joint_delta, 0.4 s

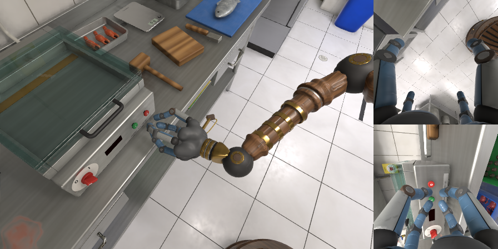R joints 52 76 -117 116 -16 -68 -33, 812 -199 960, 97 1 -25, -18 70 -69, 29, tips 0 -25 178, 25 1 179, 0 24 179, -24 0 179. L joints -7 104 86 90 -104 -94 6, 607 630 1161, 0 0 -100, 0 -100 0, 195, tips 0 110 179, 110 0 179, 0 -110 179, -110 0 179. Torso joints 319. Camera 586 64 1555, 21 -47 -86, -85 -53 8

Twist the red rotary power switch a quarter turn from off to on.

R382450526500494375478527t500488500i514499500m500515501r486500500
